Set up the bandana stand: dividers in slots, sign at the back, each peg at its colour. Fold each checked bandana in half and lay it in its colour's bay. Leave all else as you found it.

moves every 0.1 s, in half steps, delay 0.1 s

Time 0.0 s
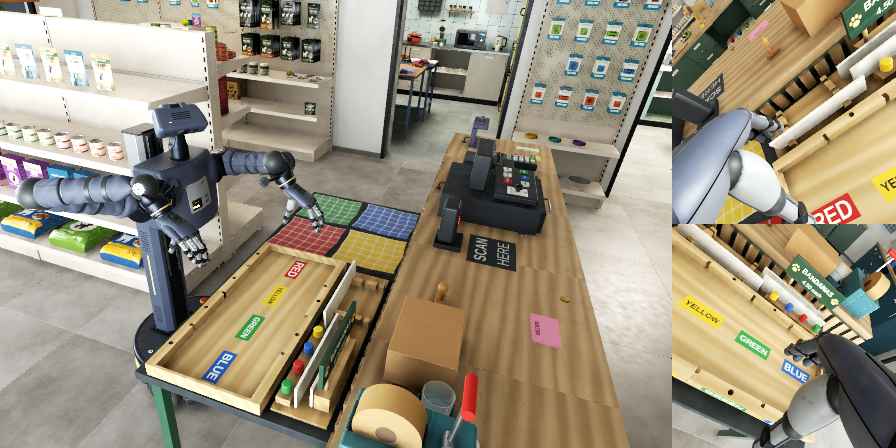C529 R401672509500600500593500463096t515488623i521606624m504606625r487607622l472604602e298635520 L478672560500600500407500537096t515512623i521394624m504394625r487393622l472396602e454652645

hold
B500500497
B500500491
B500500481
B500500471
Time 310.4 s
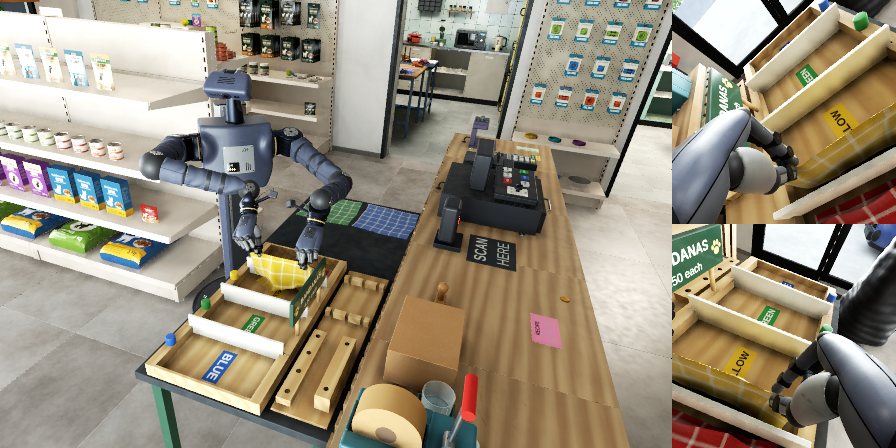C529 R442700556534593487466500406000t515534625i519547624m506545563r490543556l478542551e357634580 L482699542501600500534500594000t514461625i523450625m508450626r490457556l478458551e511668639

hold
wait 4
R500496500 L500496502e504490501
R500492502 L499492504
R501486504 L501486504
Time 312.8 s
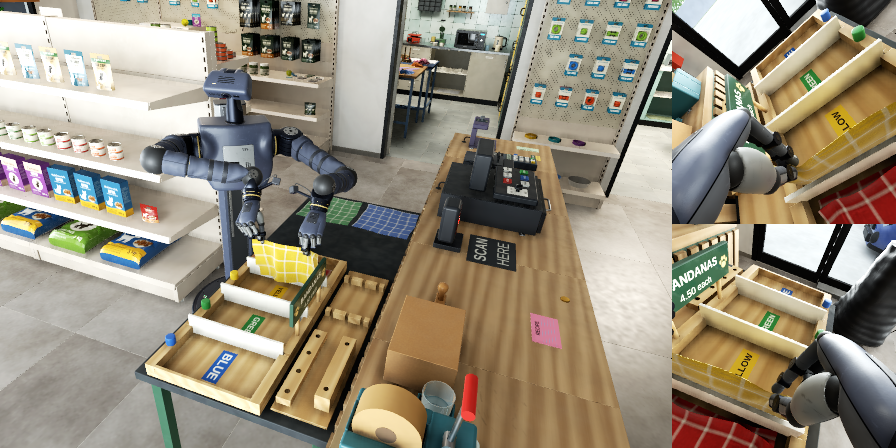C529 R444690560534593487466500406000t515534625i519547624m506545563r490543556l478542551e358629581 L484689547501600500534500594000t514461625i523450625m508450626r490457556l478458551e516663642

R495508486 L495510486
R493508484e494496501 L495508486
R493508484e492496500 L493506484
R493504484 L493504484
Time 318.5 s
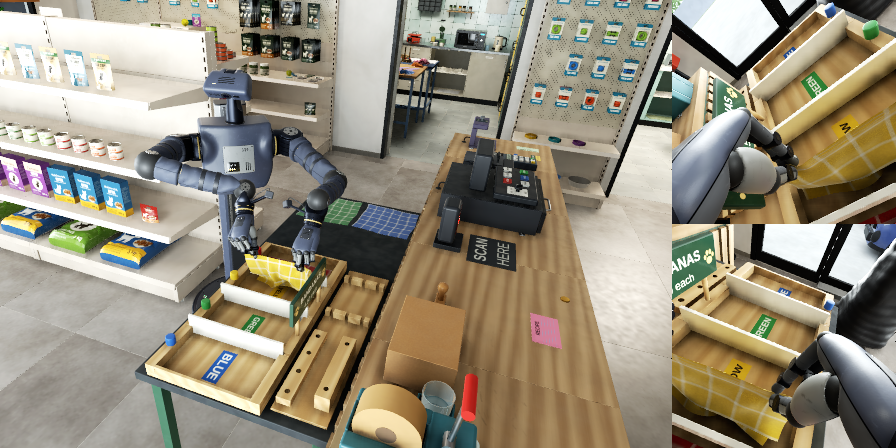C529 R439697548534593487466500406000t515534625i519547624m506545563r490543556l478542551e353634580 L479697535501600500534500594000t514461625i523450625m508450626r490457556l478458551e505664633

R496498489e498500500 L495500488
R497498493 L497500493
R499500498
hold
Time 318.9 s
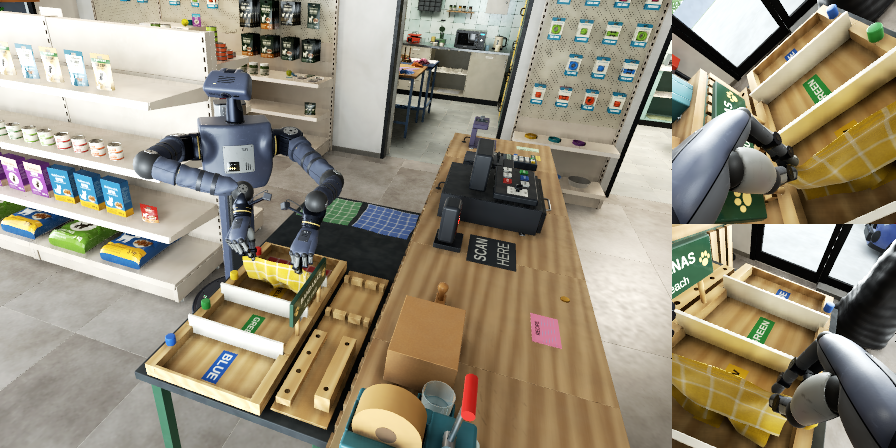C529 R438697545534593487466500406000t515534625i519547624m506545563r490543556l478542551e352634580 L478697532501600500534500594000t514461625i523450625m508450626r490457556l478458551e502663631

L500498500
hold
hold
hold
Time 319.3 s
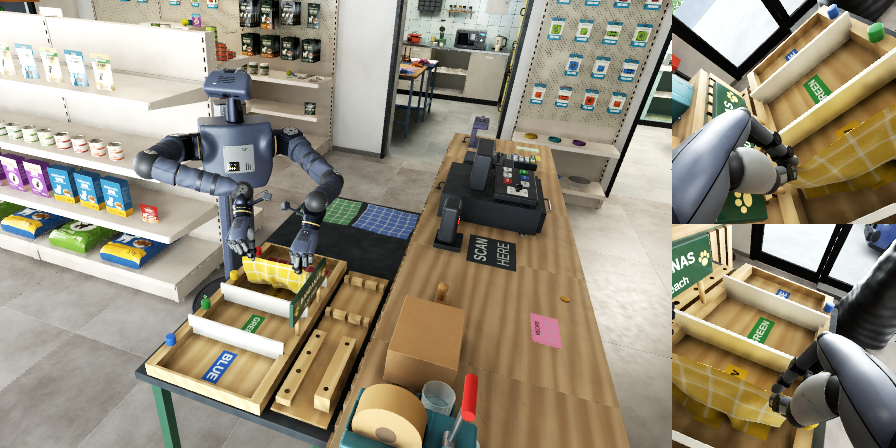C529 R438697545534593487466500406000t515534625i519547624m506545563r490543556l478542551e352634580 L478697532501600500534500594000t514461625i523450625m508450626r490457556l478458551e502663630

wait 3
L500500502
R501502502 L501502504
R503504507 L503506507
R504508511 L504508509
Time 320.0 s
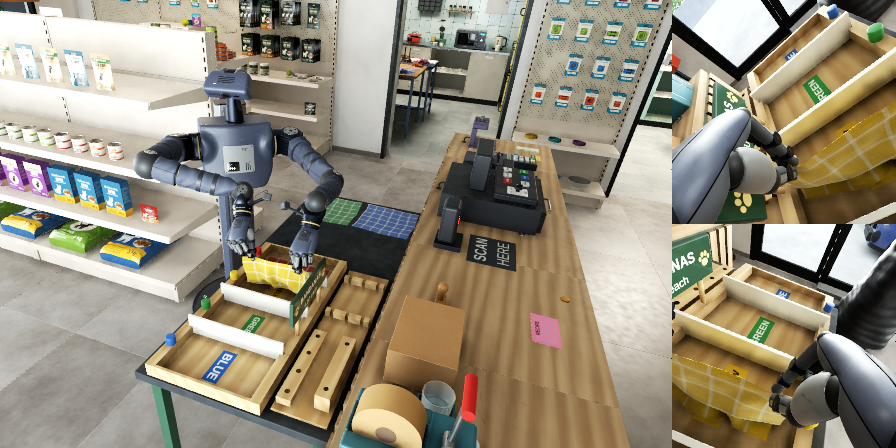C529 R438697545534593487466500406000t515534625i519547624m506545563r490543556l478542551e352634580 L478697532501600500534500594000t514461625i523450625m508450626r490457556l478458551e502663631

R503508513 L505510512
R505508514 L505510514
R505506514 L505506515
R505506515 L507504516
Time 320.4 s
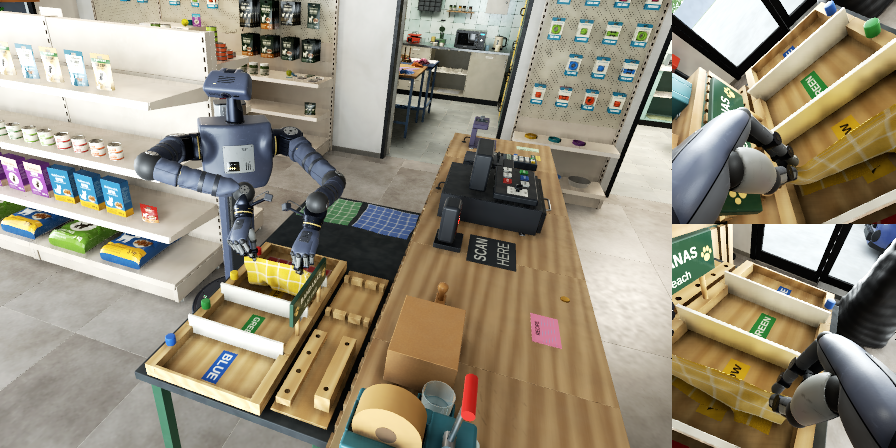C529 R439699548534593487466500406000t515534625i519547624m506545563r490543556l478542551e353635580 L479699534501600500534500594000t514461625i523450625m508450626r490457556l478458551e505665633

R507504516 L507502516
R507502516 L504502517
R505500515 L506502518
R504502517 L507502516
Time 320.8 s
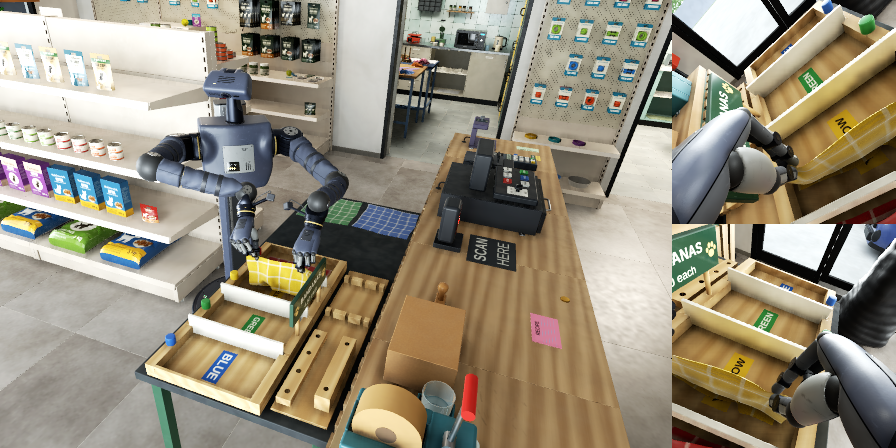C529 R441700551534593487466500406000t515534625i519547624m506545563r490543556l478542551e355635580 L480699538501600500534500594000t514461625i523450625m508450626r490457556l478458551e508666636

R506502518 L507500516
R506502518 L507502516
R507500516 L505502514
R505500512e508494502 L505502512
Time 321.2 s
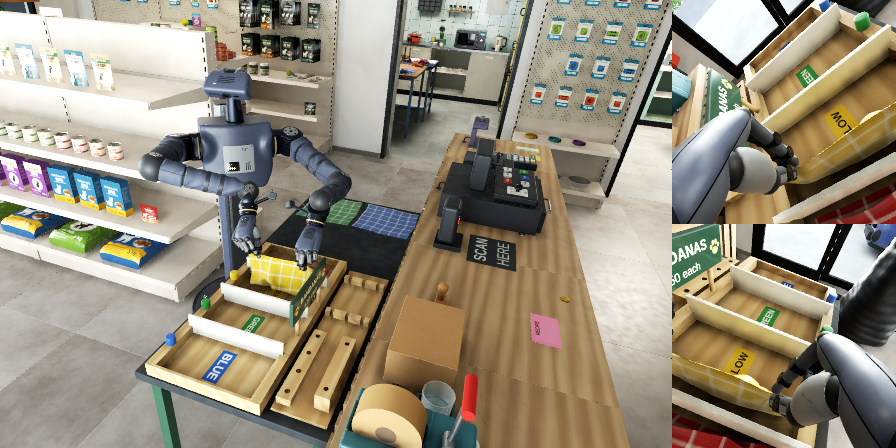C529 R442700555534593487466500406000t515534625i519547624m506545563r490543556l478542551e356635580 L482700541501600499534500594000t514461625i523450625m508450626r490457556l478458551e511668639

R502502509e508494502 L504500509
R501500506 L501500506
hold
hold
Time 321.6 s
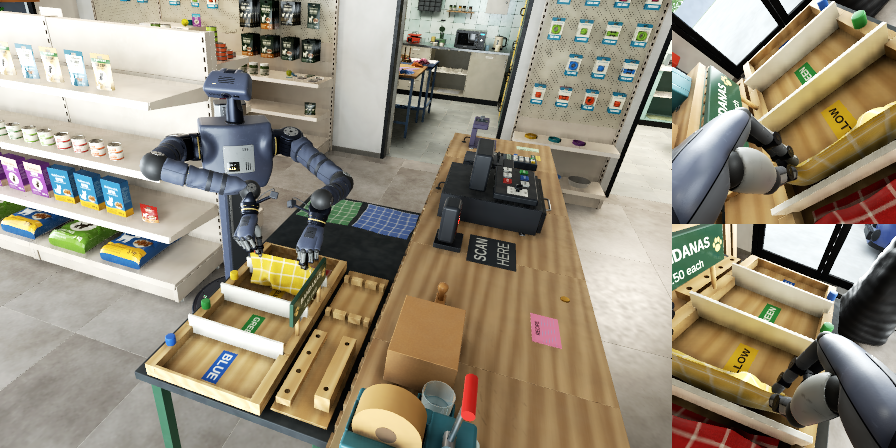C529 R443700557534593487466500406000t515534625i519547624m506545563r490543556l478542551e358635580 L482700543501600500534500594000t514461625i523450625m508450626r490457556l478458551e512668640

R500500500
hold
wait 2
R498500500 L500500500
R499502498 L500502498
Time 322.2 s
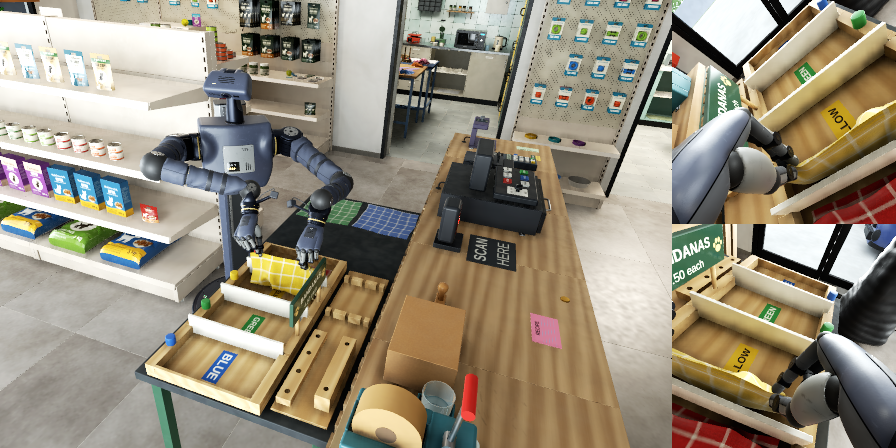C529 R443700557534593487466500406000t515534625i519547624m506545563r490543556l478542551e358635580 L482700543501600500534500594000t514461625i523450625m508450626r490457556l478458551e512668640

R497504493500500502500 L499504496
R498508491 L496508493
R496510489500500502500 L495510488
R495510486499500504500 L495510486498500501500
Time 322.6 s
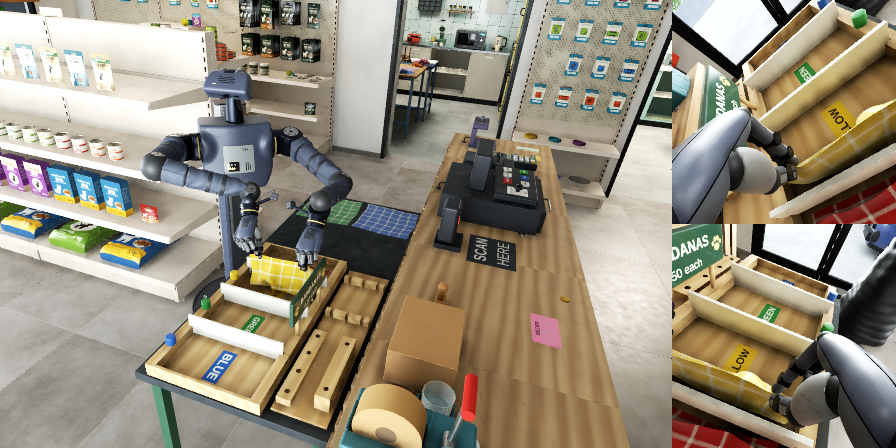C529 R442702555534593487466499406000t515534625i519547624m506545563r490543556l478542551e358635580 L482701542501600500534500594000t514461625i523450625m508450626r490457556l478458551e511669640

R493510484497500503500 L495510485496500501500
R495512486495500505500 L495512485494500501500
R495514485495500505500 L493514484491500502500
R496514483492500506500 L493514484489500502500
